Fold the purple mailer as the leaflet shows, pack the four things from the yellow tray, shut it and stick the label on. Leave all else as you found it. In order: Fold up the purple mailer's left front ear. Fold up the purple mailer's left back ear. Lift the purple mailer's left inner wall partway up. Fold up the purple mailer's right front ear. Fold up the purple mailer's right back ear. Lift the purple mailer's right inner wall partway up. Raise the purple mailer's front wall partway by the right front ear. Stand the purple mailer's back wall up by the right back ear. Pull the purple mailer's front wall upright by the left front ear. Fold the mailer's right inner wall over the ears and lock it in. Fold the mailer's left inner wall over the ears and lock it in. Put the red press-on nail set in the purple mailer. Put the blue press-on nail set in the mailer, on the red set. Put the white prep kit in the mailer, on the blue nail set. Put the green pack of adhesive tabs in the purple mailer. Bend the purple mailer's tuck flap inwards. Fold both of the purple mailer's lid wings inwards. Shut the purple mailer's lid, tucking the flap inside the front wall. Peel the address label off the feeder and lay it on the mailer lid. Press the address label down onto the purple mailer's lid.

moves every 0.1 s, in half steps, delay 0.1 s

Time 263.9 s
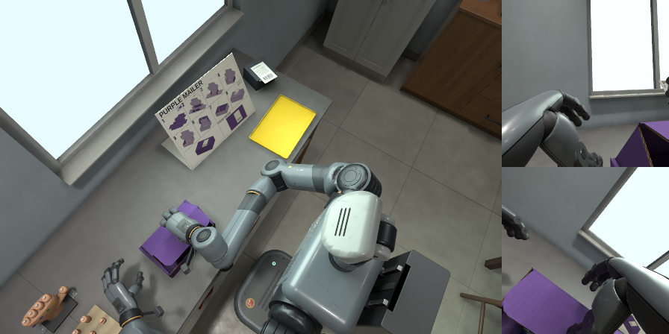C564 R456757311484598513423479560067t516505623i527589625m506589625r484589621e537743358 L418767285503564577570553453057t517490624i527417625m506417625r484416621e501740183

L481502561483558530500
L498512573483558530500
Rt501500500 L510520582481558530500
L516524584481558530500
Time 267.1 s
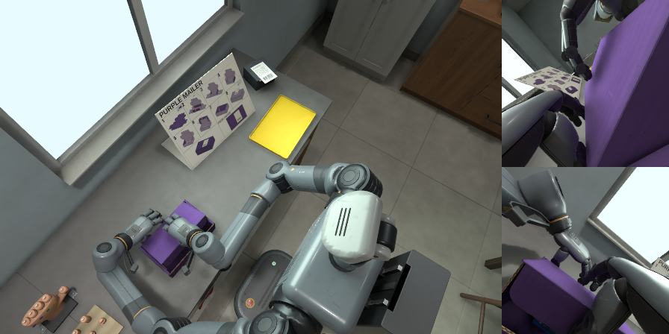C564 R454778312484598512423480561070t517502623i527589625m506589625r484589621e541747358 L429796324519594529449534421057t516490623i527417625m506417625r484416621e465735237

Rt501507501
Rt501507501
Rt501507500
Rt501507500
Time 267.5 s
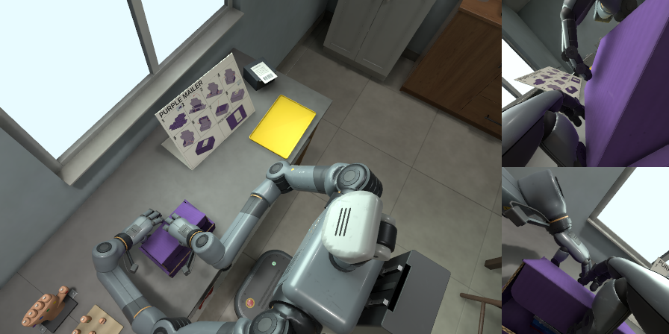C564 R454778312484598512423480560068t517504624i527589625m506589625r484589621e542747358 L429796324519594529449534421057t517490623i527417625m506417625r484416621e465735237

hold
R497500503
hold
hold
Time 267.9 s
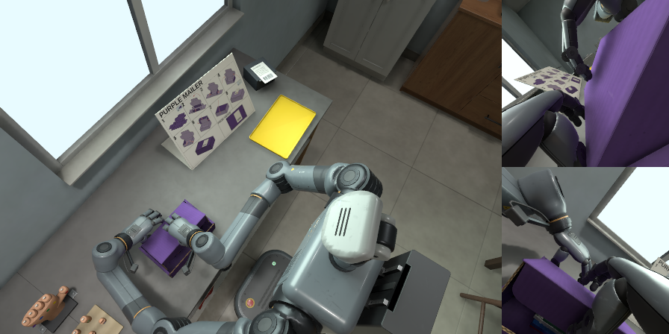C564 R454778312484598513423480560067t517505623i527589625m506589625r484589621e542747358 L429796324519594529449534421057t517490623i527417625m506417625r484416621e465735237

R497502503 Lt501500501
R499510504502500505500
R499518504506500506500
R501522503506500506500 Lt502499500
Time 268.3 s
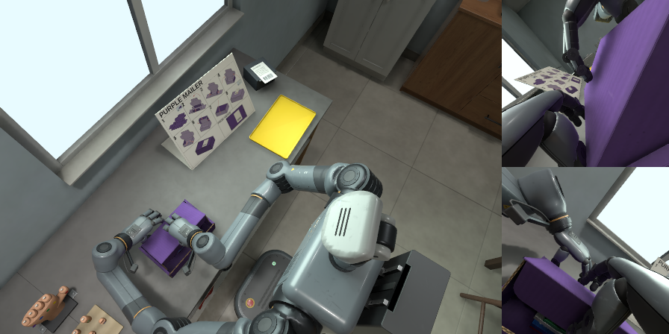C564 R454780313482597514423477560066t517506623i527589625m506589625r484589621e542748358 L429796324519594529449534421058t516491624i527416625m506417625r484416621e465735237

R503518499504500506500 Lt501498500i500502500m500501500
R506516496504500506500t500504501 Lt500494499i500504500
R508518494t500503501 Lt500492499i500505500m500502499
R510512491497500497500
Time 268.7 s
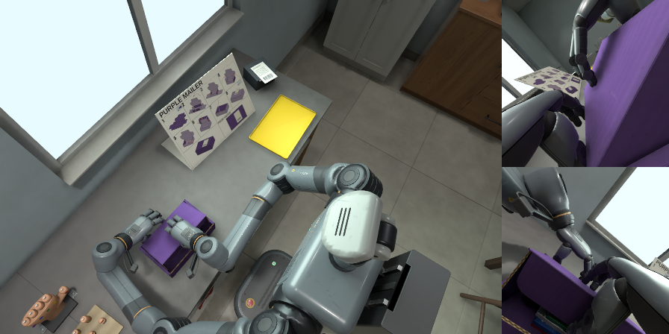C564 R455783312478596517424472559068t517506624i528591625m506591625r484589621e543749358 L429796324519594529449534421052t516486623i527419625m506418625r484416621e465735237

R512508489489500488500t500502500e500502500 Lt501498500i500501500
R514510490485500482500m500498500 Lt500502500i500499500m500499500
R515512488486500480500t500506500i499493501m500495500r500499500 Lt500507500i500496500m500498501
R517514487487500483500t500506500i499493501
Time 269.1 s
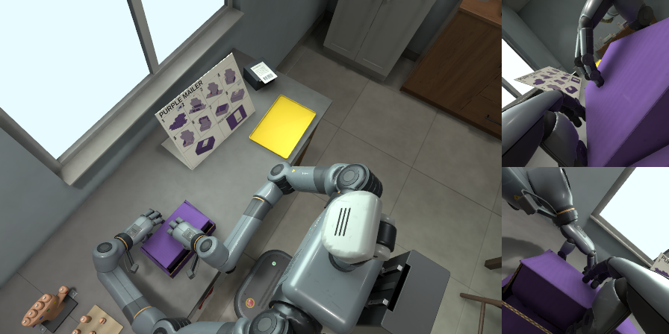C564 R457784310487599510422483561073t517504624i528593624m506596624r484590621e543749358 L429796324519594529449534421051t517486623i527419625m506418624r484416621e465735237

R517516489488500485500t500507500
R513518492489500488500t500508500r500499500 Lm500499500
R511518493493500489500t501509500i499492500r500498500
R508516494
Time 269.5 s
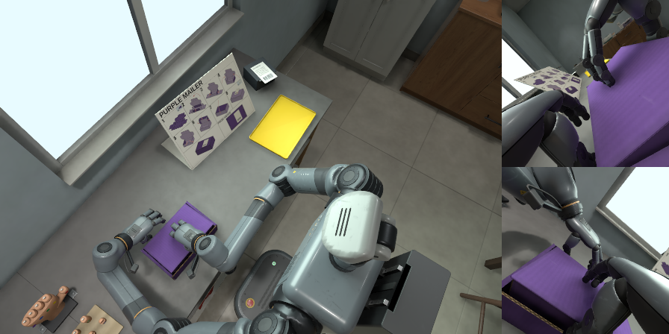C564 R460785308492600506422490561076t517504624i528594625m506599624r484589621e544751357 L429796324519594529449534421057t517490623i527417625m506416625r484416621e465735236

R506514496
hold
hold
hold
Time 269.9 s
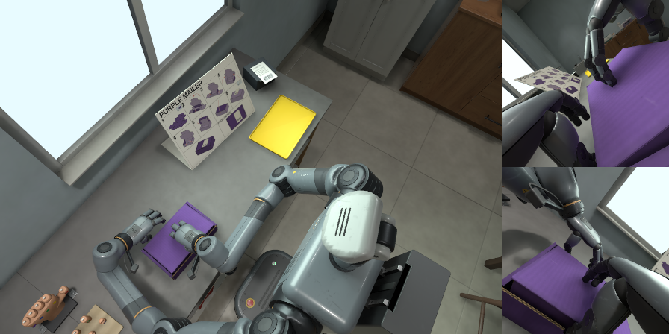C564 R460785308492599506422490561077t517504624i528594624m506600624r484588621e544751356 L429796324519594529449534421057t517490623i527417625m506416625r484416621e465735236

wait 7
R503512497t500509500i499491501
R506514496t500501501i500497502m500494501r500504501
Rt500492501i500503502m500500501r499511501
R505514498t500489500i501506501m500502501r499511500
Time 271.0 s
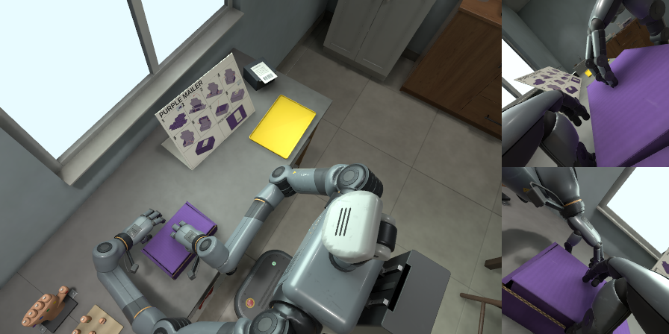C564 R460786307493600506422491561079t516502625i528595625m506600624r483592622e545751356 L429796324519594529449534421057t517490623i527417625m506416625r484416621e465735236

R503512497t501489498i501507499r499509499
R503510499i501506498
Rt500498499m500501500
R500510500t500499500i500504499r500501500
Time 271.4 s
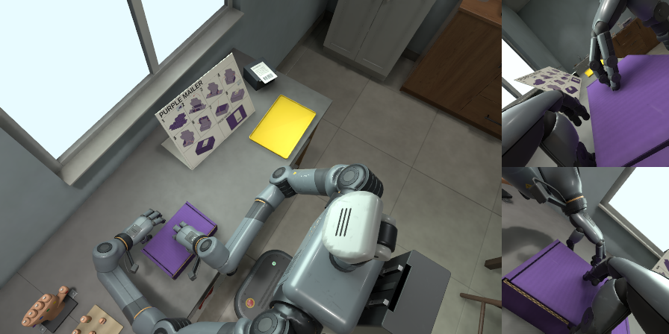C564 R461787307494600505422492562093t517492623i528600625m506603624r483601621e545751356 L429796324518594529449534421057t517490623i527417625m506416625r484416621e465735236

R500508500497500497500
R500508500i500504498m500499501
Ri500501499
Ri500499500m500498501
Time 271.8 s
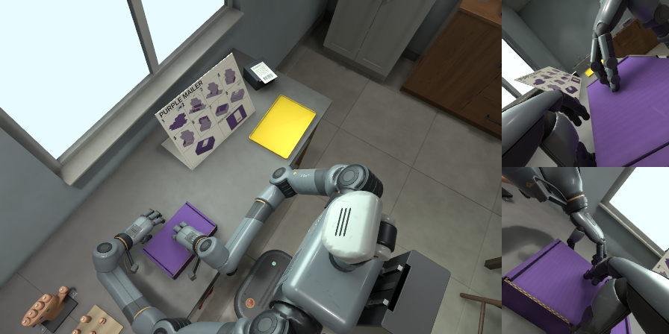C564 R461788307494600505422493562094t517491623i529601625m506603624r482602621e545752356 L429796324519594529449534421057t517490623i527417625m506416625r484416621e465735236

Rm500498501
hold
Rm500498501
Ri500504498e509508492
Rm500497501e522526474
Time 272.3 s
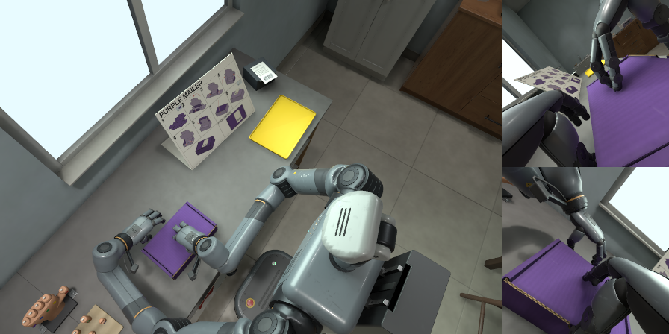C564 R461788307494600505422492562093t517491623i528599626m506603624r482602621e546752355 L429796324519594529449534421057t517490623i527417625m506416625r484416621e465735237

Ri501505497e534538457
Ri501505497e539540448
R501508498i501506497e538536443
R502496501t500505500i500501498m500496500r500496500e529526453 L498490499t500496500i500503500m500503500r500503500
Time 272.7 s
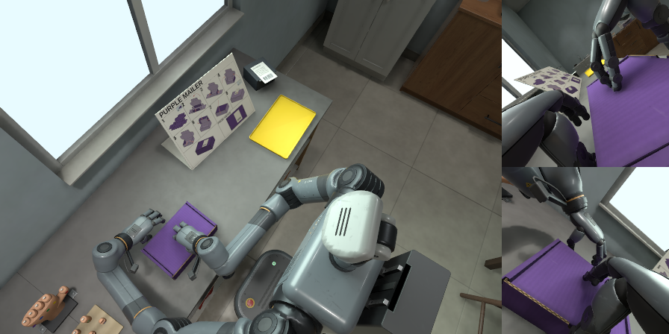C564 R461787307494600505422492562093t517491623i528600625m506603624r482602621e553760345 L429796324519594529449534421057t517490623i527417625m506416625r484416621e465735237

R502452505t500510500i500494499m500491500r501491500e505506480 L494442500498498499500t500490500i499509500m500509500r501509500
R506412519500500500500t500513500i499490500m500488500r501488500e488494504 L492398493493498502500t500487500i499512500m500512500r501512500
R524422553503500503500t500511500i499489500m500488500r501488500e510498533 L499388466485504506500t500489500i499512500m500512500r501512500
R542456588508502507500t500512500i499488500m500488500r501488500e542506557 L509398437476508509500t500490500i499512500m500512500r501512500
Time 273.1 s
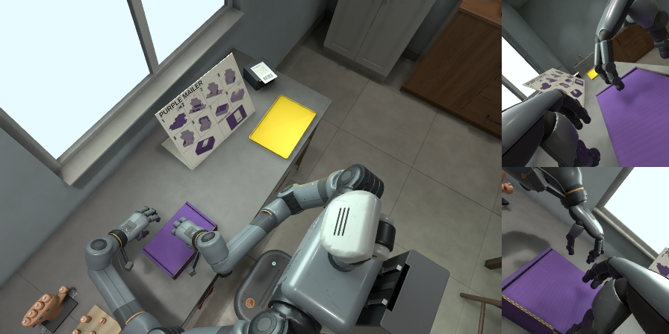C564 R463774312494600505422492562070t517504624i528591625m506591625r484590621e554760346 L428778320517596523448529420034t517479623i526428625m506427625r485427621e461727228

R551480606509504510500t500514500i499489500m500488500r501488500e567510563 L513410418466510512500t500491500i499512500m500512500r501512500
R554492609509504510500t500512500i499489500m500488500r501489500e581512555 L514422414465510511500t500491500i499506500m500506500r500505500
R552494608510504508500t500501500i500499500m500499500r500496500 L512442428471508509500t500498500i500505500m500505500r500505500
R552494608510504508500t500504500i500497500m500499500r500496500 L507460448479508506500t500498500i500502500
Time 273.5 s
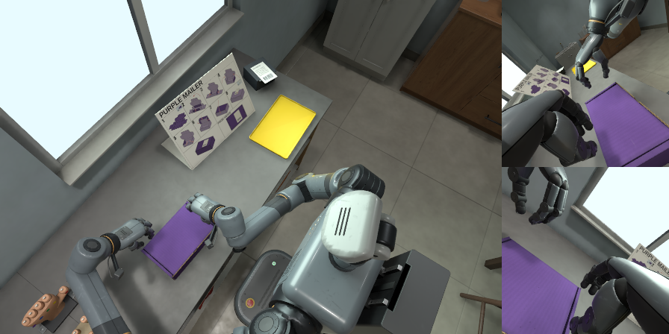C564 R474771336487598512424482563045t517517624i526579625m506578625r485577621e571763358 L430762303508600500441505419015t517469623i525438625m506438625r486437621e459712215

R552496608511504510500t500502500i500496500m500497500 L503480472489504502500t500501500m500501500
R552496608511504510500t500501500i500497500m500497500e593478555 Lt500495499i500503499m500502499
R552496608509504510500t500505499i500495499m500496499e593468551 Lt500498500i500500499m500501500
R550496608509506510500t500501500i500499500m500499500e596462541 Lt500498500i500501500m500501500
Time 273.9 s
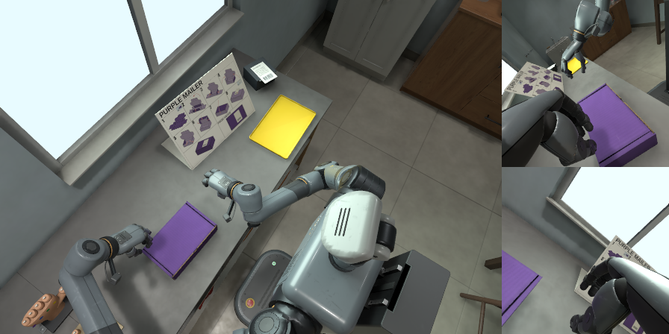C564 R485770360480596520428472563042t517518624i526576625m506576625r485575621e592758370 L431759299507600495440500420010t517467623i525441624m506440624r486439621e459709213

R550496608509506510500t500504500i500497500m500499500e596458535 Lt501496499i500502499m500502499
R552494607511504510500t500499500i500501500e594452528 Lt501493498i500504499
R552494607512504508500i500499500m500499500e592448521 Lt500500501i500499500m500499500
R552494608509504510500e584444514 Li500497501
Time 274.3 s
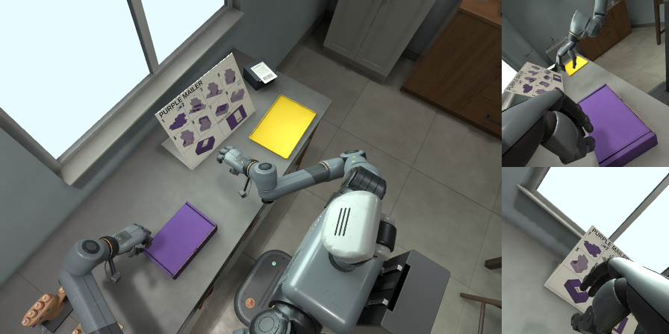C564 R496769384474593528432462563039t517520623i526575625m506575625r485575621e612748377 L431759299507600495440500420004t518463622i524443623m506441624r486439621e459709213

R552496608509504510500e578446507
R552496608511504510500e568448500 Lt500501500
R550494608511504510500e559454493
R552496608509504510500e551462488
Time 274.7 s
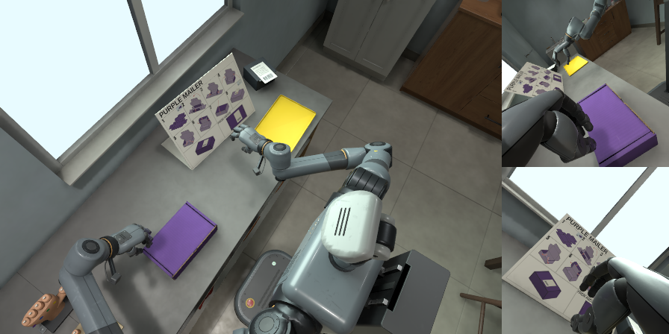C564 R507768408468588535437453562039t517519623i526574625m506575625r485575621e628736377 L431759299507600495440500420010t517466624i525440625m506440624r486439621e459709213

R552496608509506510500e542476483
R552496608511506510500e532488479
R552496608511504510500
R552496608511504510500
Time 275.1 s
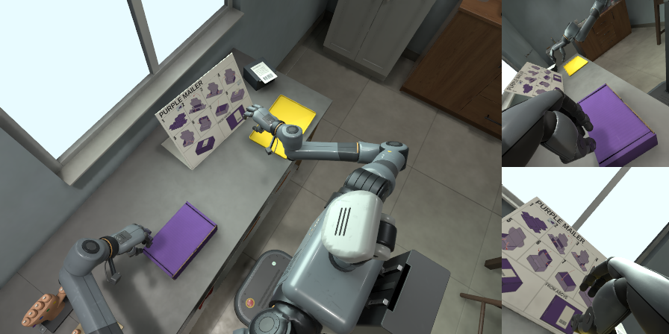C564 R518767432463583542442444560039t517519623i526574625m506575624r485575621e635732373 L431759299507600495440500420010t517466623i525440625m506440624r486439621e459709213

R550494608509504510500
R552496607509506510500e493528483
R552494608511506510500e482536485
R552496608511504510500
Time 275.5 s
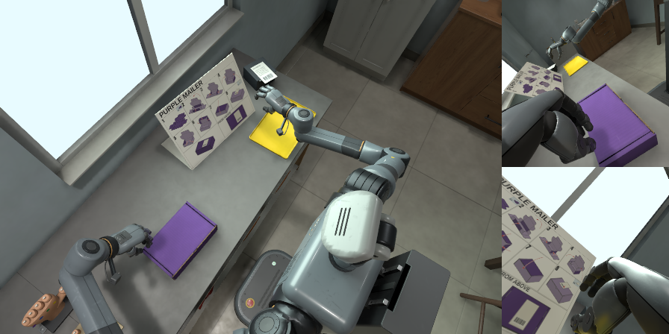C564 R529765456459577549449436557039t517519623i526574625m506575624r485575621e634738370 L431759299507600495440500420010t517466623i525440625m506440624r486439621e459709213

R551496606509504510500
R551496606509504510500
R550494608511504510500
R548496601509504510500
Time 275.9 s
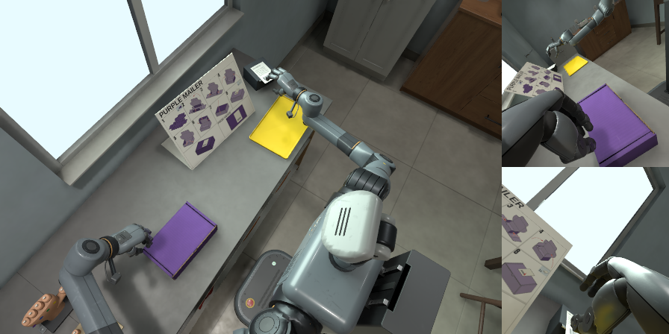C564 R539764480455570556455428553039t517519623i526574625m506575625r485575621e623748370 L431759299507600495440500420010t517466623i525440625m506440624r486439621e459709213

R540498581508504507500
R529498556507504504500
R514498528
hold
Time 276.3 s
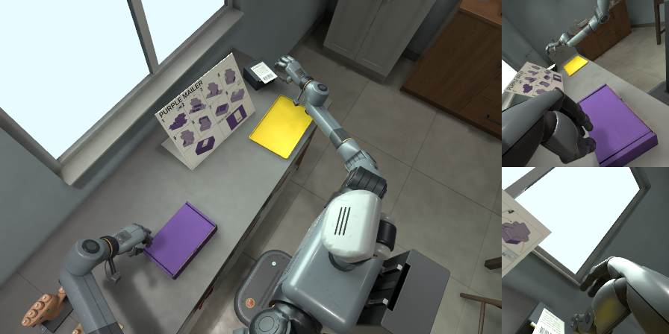C564 R545764494453566559459424551039t517519623i526574625m506575624r485575621e613750374 L431759299507600495440500420010t517466623i525440625m506440624r486439621e459709213

R501498498500502500500
R501500498
R500502500 L500502500
R500510500e497512501 L500510500e501518503
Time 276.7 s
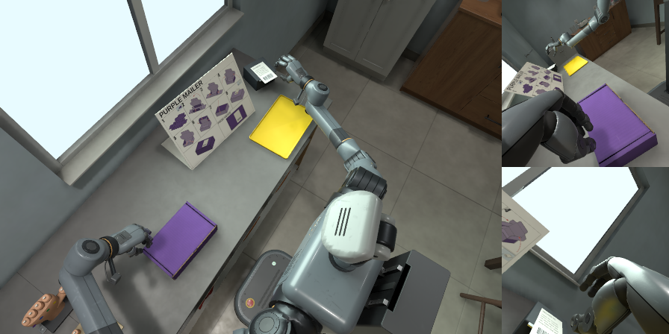C564 R545764493454565560459424551039t517519623i526574625m506575624r485575621e613750374 L431759299507600495440500420010t517466623i525440625m506440624r486439621e459709213

R500526500e500528500 L500526500e501534503
R500542500e498540499 L500542500e499542502
R500550500e492546497 L500552500e499544502
R500548500e494544498 L500548500e499542502
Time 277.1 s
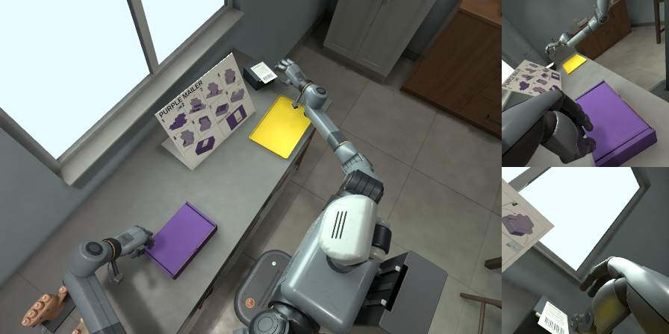C564 R546772493454566560459424551039t517519623i526574625m506575624r485575621e612758373 L431768299507600495440500420010t517466623i525440625m506440624r486439621e459718214

R500542500e499540502 L500540500e499540502
R500536500e501538503 L500536500e499538502
R500530500e506536502 L500530500e499536502
R500516500e509524503 L500518500e498526499
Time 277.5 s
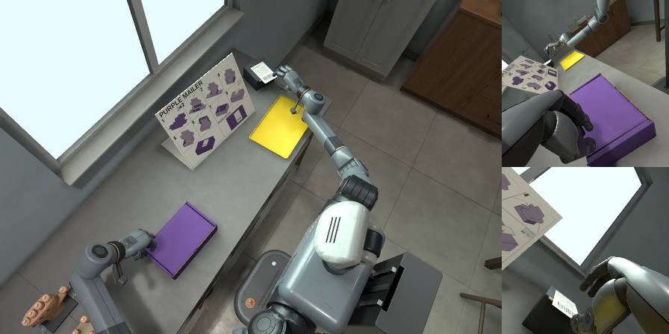C564 R545781494454565560459424551039t517519623i526574625m506575624r485575621e612766373 L431776299507600495440500420010t517466623i525440625m506440624r486439621e459726214

L500504500
hold
hold
hold
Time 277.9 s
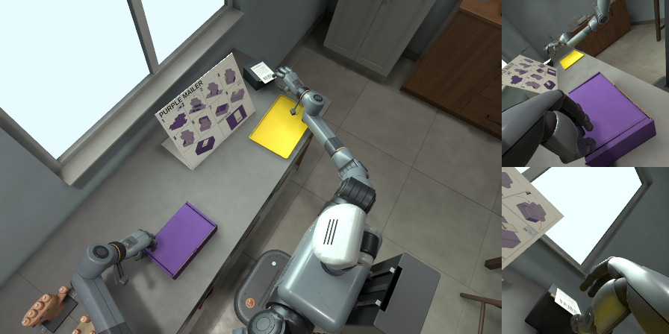C564 R546781493454565560459424551039t517519623i526574625m506575624r485575621e613767374 L431777299507600495440500420010t517466623i525440625m506440624r486439621e459727213

R497526509511498510500
R491550520523498518500
R475556530520498517500
R466538537513500511500
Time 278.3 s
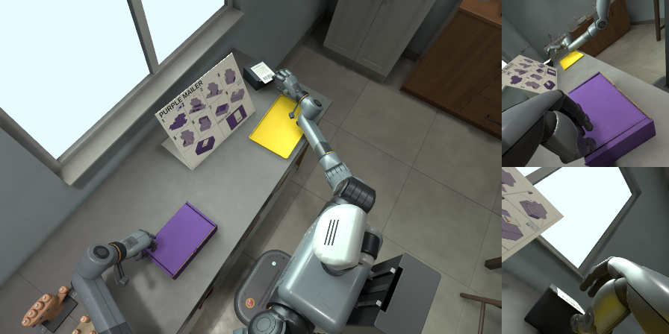C564 R543788498447553566466415541039t517519623i526574625m506575624r485575621e595773374 L431777299507600495440500420010t517466623i525440625m506440624r486439621e459727213

R472518533506500506500
R482506523
R491500514
hold
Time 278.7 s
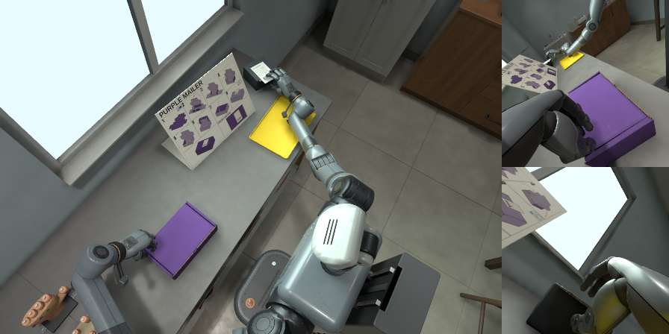C564 R538791503445550567469413539039t517519623i526574625m506575624r485575621e585767381 L431777299507600495440500420010t517466623i525440625m506440624r486439621e459727213

R500500500
hold
Rt500502500i500497500m500497500r500497500
Rt500504500i500495500m500495500r500495500
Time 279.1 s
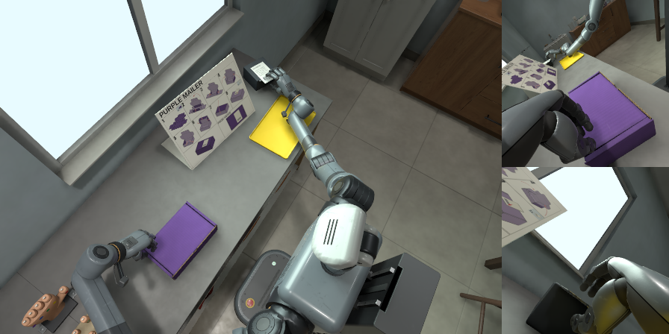C564 R538791503445550567469413539038t517519623i526574625m506574624r485575621e586767381 L431777299507600495440500420010t517466623i525440625m506440624r486439621e459727213

Rt500504500m500495500
Rt500504500i500495500m500495500r500495500
Rt500504500i500495500m500495500r500495500
Ri500495500m500495500r500495500
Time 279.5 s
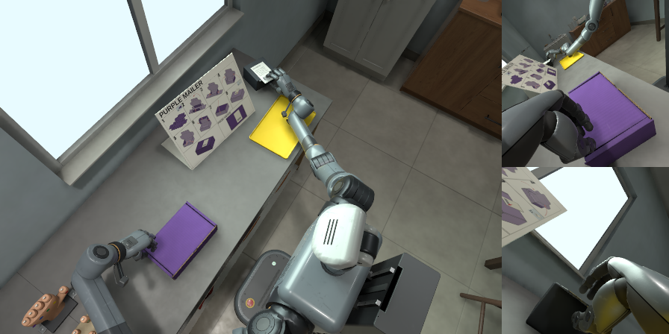C564 R538791503445550567469413539027t517524623i525567625m506568625r486568621e586767381 L431777299507600495440500420010t517466623i525440625m506440624r486439621e459727213

Rt500504500i500495500m500495500r500495500
Rt500504500i500495500m500495500r500495500
Rt500504500i500495500m500495500r500495500
Rt500504500i499495500m500495500r500495500
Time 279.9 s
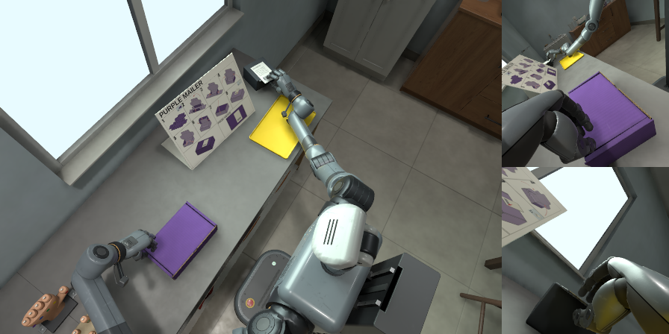C564 R538791503445550567469413539017t517528623i525561625m506562625r486562621e586767381 L431777299507600495440500420010t517466623i525440625m506440624r486439621e459727213

Rt500504500i499495500m500495500r500495500
Rt500504500i499494500m500495500r500495500
Rt500504500i500499500m500500499r500495500
Rt500504500m500501499r500495500
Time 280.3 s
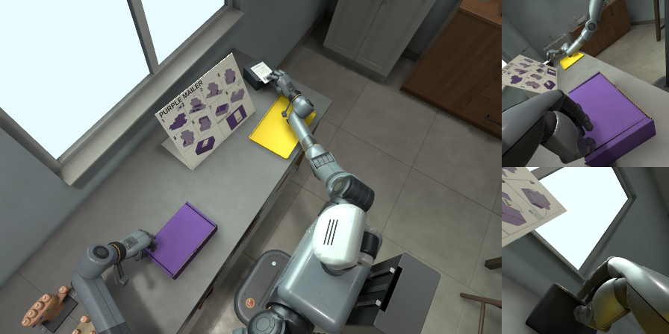C564 R538790503445550567469413539008t517532623i524557625m506558625r487556621e586767381 L431777299507600495440500420010t517466623i525440625m506440624r486439621e459727213

Rt499504500i500501499r500495500
Rt499504500r500499500
Rt500505500r500500499
Rt500505500
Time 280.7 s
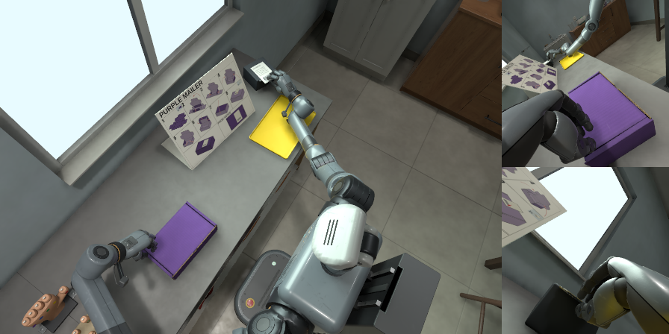C564 R538790503445550567469413539005t517537624i525558625m506559624r487555622e586767381 L431777299507600495440500420010t517466623i525440625m506440624r486439621e459727213

Rt500505500
Rt500501499
Rt501504498i500497499m500499500
Rt501505498i500496499
hold
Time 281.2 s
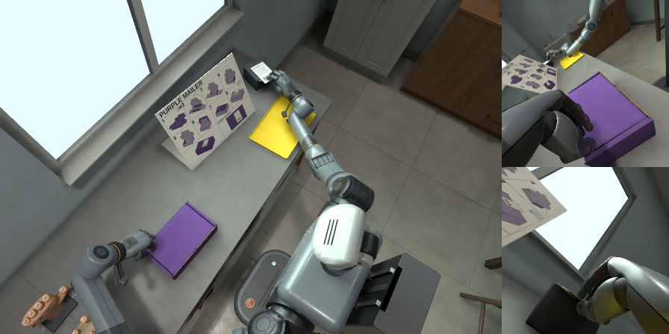C564 R538791503445550567469413539002t517540623i525558624m506559624r487556621e586767381 L431777299507600495440500420010t517466623i525440625m506440624r486439621e459727213

hold
Rt501505498m500498499
Rt501506498i500496499
Rt501507497i500495498
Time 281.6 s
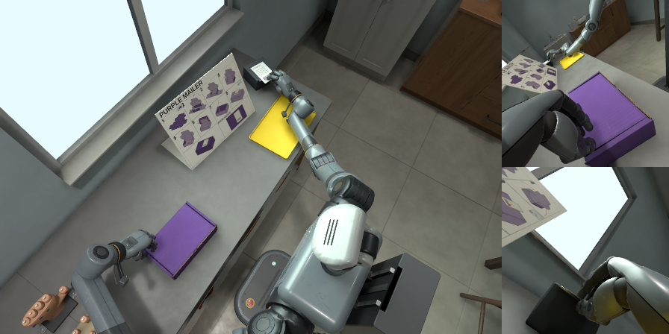C564 R538790503445550567469413539001t517541623i524558624m506559624r487556621e586767381 L431777299507600495440500420010t517466623i525440625m506440624r486439621e459727213

Rt501508497m500497499r500498499
R500498500
R501492503501502498500
R499486502
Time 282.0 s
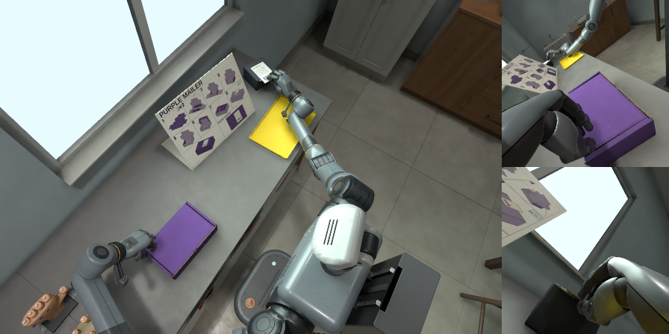C564 R538790503446550568468413539000t517542622i524557624m506558624r487556621e586768380 L431777299507600495440500420010t517466623i525440625m506440624r486439621e459727213

R499482504t500506498
R498478506i500495499
R498476506
R499484504r500499500
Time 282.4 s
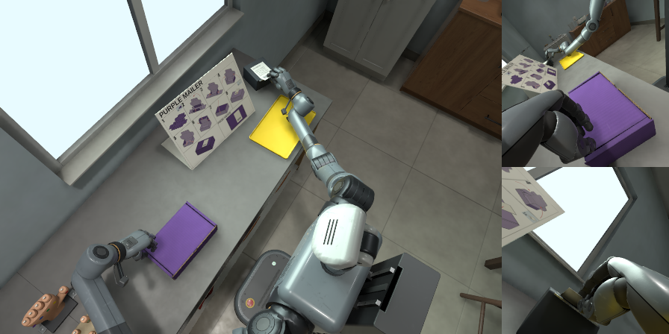C564 R537785504446550568468413539000t517543622i524556624m506557624r487555620e587768380 L431777299507600495440500420010t517466623i525440625m506440624r486439621e459727213

hold
hold
hold
hold
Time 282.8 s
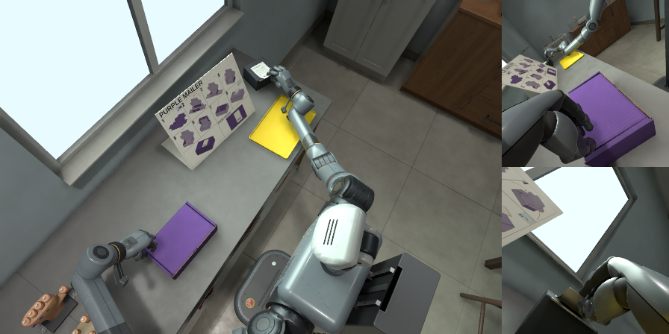C564 R537785505446550568468413539000t517543622i524556624m506557624r487555621e587767380 L431777299507600495440500420010t517466623i525440625m506440624r486439621e459727213

R497484503500498500500
R495468509499498502500
R492456512
R489452513
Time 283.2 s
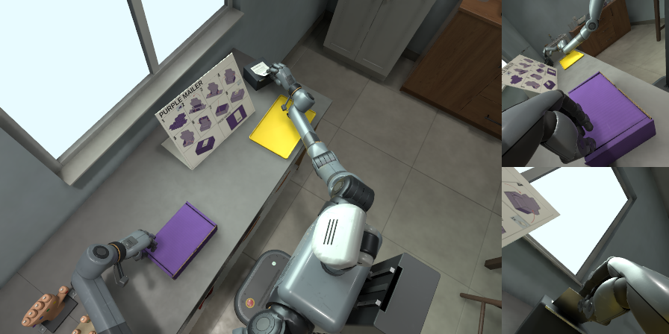C564 R536779506445550567469413539000t517543622i524556624m506557624r487555621e588766382 L431777299507600495440500420010t517466623i525440625m506440624r486439621e459727213

R490448511m500498499
R493444508t501504499
R500444500
R507450492
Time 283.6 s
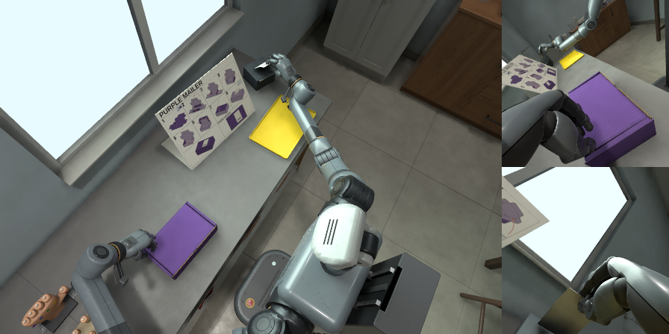C564 R535767508445550567469413539000t517543622i524556624m506557624r487555621e591764384 L431777299507600495440500420010t517466623i525440625m506440624r486439621e459727214

R507470492
hold
hold
R497500501
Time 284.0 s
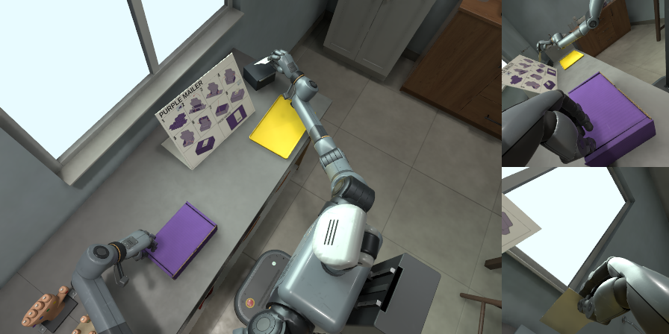C564 R536764507445550567469413539000t517543622i524556624m506557624r487555621e594764383 L431777299507600495440500420010t517466623i525440625m506440624r486439621e459727214

hold
hold
Re492502499
Re484504499
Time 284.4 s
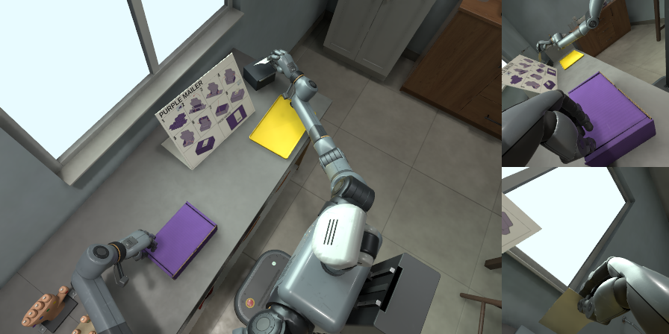C564 R536763507445550567469413539000t517543622i524556624m506557624r487555621e594764383 L431777299507600495440500420010t517466623i525440625m506440624r486439621e459727213

Re480506497
Re480506497
R508500488
R528494455500498500500
